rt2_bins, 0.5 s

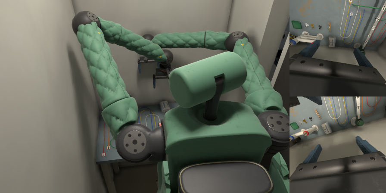R 831 158 350, 0 0 -100, 0 100 0, 110. L 711 75 306, 3 4 -100, 2 100 4, 110. Camera -442 203 1188, 77 0 -64, -5 -100 -6

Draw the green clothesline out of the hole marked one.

0 127 133 128 128 128 128 0 65 103 158 161 106 119 0
